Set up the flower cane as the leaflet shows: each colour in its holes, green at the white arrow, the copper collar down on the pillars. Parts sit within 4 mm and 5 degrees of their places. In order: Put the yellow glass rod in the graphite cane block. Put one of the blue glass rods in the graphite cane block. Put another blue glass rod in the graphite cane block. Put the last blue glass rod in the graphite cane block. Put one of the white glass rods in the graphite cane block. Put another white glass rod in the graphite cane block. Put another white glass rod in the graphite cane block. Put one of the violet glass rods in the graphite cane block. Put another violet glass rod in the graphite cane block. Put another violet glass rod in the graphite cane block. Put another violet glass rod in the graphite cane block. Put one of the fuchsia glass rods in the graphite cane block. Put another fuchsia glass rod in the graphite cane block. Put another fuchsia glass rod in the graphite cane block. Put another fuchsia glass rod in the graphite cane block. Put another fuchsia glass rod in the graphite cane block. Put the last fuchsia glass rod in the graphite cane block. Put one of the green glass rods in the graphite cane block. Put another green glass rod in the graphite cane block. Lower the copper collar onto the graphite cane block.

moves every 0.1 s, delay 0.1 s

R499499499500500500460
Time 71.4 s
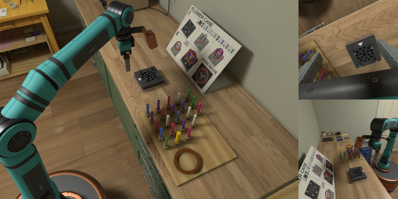C550 R475660444500600500476500597110

R503499494500500500460
R508501486500500500460
R517503474500500500460
R525506463
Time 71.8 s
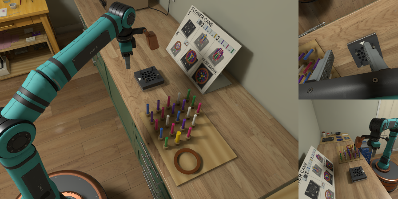C550 R477660441500600500476500597049

R531508456
R534510452
R535510450
R535509449
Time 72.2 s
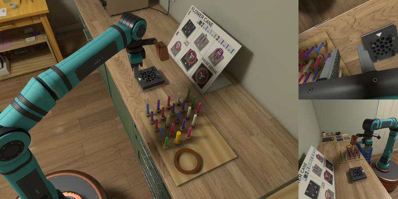C550 R488664426499600500476500597034

R536509449
R536510450500500499500
R536510450
R535509449
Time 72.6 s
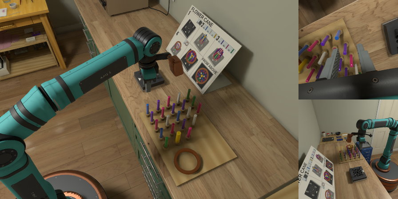C550 R500667411499600500476500597034

R535509449
R536510449
R536510450
R536510450
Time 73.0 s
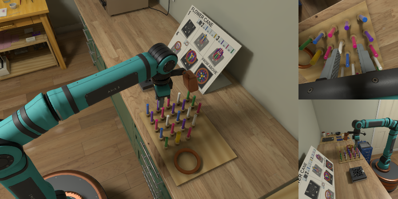C550 R515672391500600501476499597034

R535509450
R534509451
R530508458
R524507467
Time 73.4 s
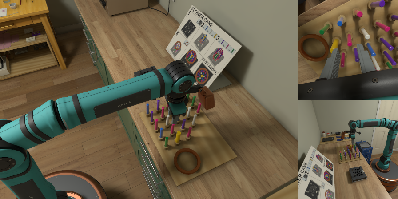C550 R527675373500600501476499597034

R515504479
hold
hold
hold
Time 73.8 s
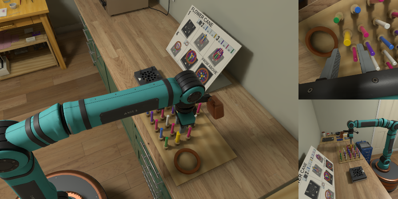C550 R533677366500600500476500597034

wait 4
R499498499
hold
hold
hold
R499508499
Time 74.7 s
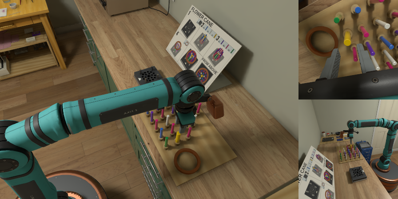C550 R533677366500600500476500597034

R499517498
R499525498
R499525499
R499521499
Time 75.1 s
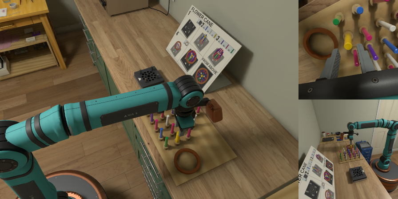C550 R533683366500600500476500597034

R499514499
R499507499
R499502500
hold
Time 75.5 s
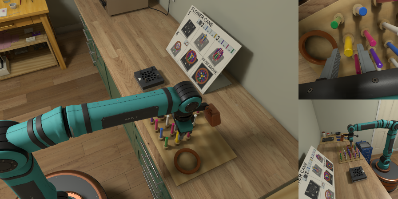C550 R533689365500600500476500597034

hold
hold
R499499499500500500466
hold
hold
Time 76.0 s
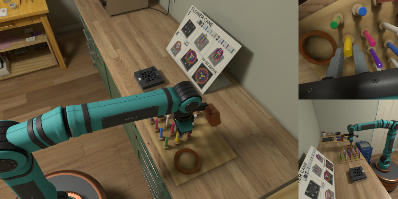C550 R533689366500600500476500597020

hold
R499495500
R499488500
R499474500
R499459500
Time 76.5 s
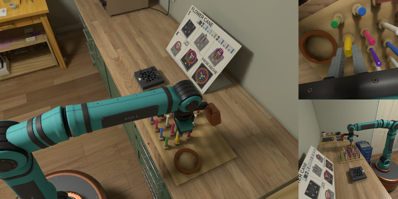C550 R533687366500600500476500597017

R497448503
R495442510
R491448524
R487461540
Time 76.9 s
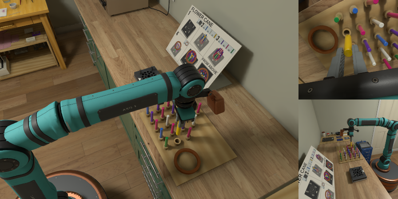C550 R532668368500600500476500597017

R483478553
R480491560
R479498562
R479501562
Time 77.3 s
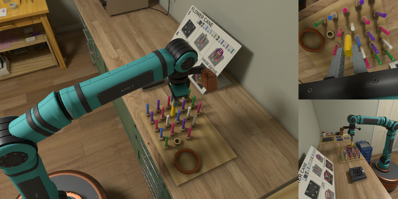C550 R526661386500600499476501597017

R479501562
R479501562
R479501562
R480501561
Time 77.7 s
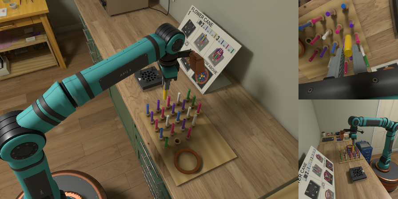C550 R519661409500600499476501597017

R480501561
R480502561
R479501562
R480501561
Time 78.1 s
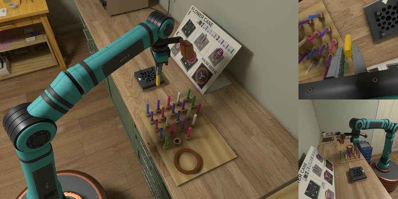C550 R512662431500600499476501597017

R480500560
R481501559
R483501551
R486500539
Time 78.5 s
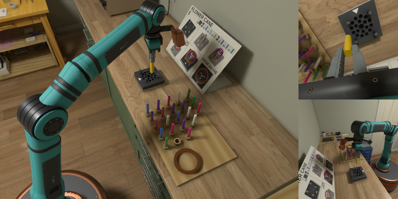C550 R505663454501600499476501597017

R491499524
R495498511
hold
hold
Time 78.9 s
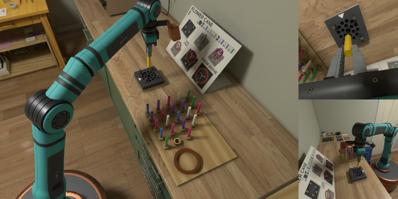C550 R502663463500600500476500597017

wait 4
R499498498
hold
hold
R500509498
R500521498
R500534498
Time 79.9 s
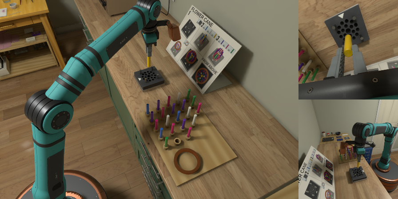C550 R502664462500600500476500597017

R500538498
R499533498
R499524499
R499515499
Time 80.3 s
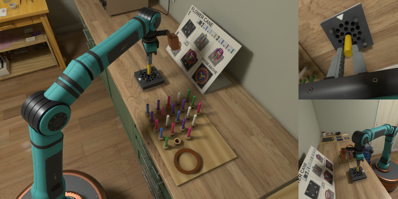C550 R502677462500600500476500597017

R499512499
R499513498
R499516498
R500512498
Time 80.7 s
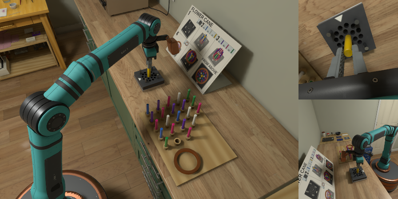C550 R502683462500600500476500597017

hold
hold
hold
R499498499500500500511
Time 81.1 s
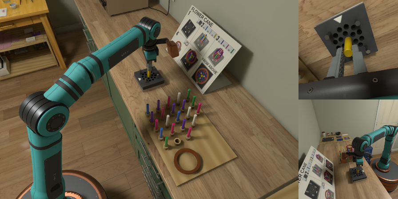C550 R502686462500600500476500597017

hold
hold
R499499499
R499494497
R500486495
